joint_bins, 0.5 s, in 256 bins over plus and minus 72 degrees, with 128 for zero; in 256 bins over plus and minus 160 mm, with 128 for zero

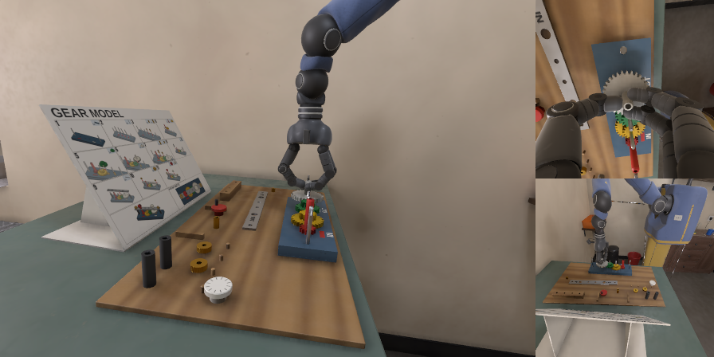R joints -7 126 -27 118 -46 18 -47, 459 -699 90, -4 1 -100, -97 25 4, 1, tips 0 -13 158, 15 13 160, -15 8 160. Torso joints 603. Base. Camera 543 -32 272, 3 -97 -24, -100 -4 6

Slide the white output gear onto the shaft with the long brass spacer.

128 128 128 128 128 128 128 0 128 128 128 128 128 128 128 127 128 128 128 128 128
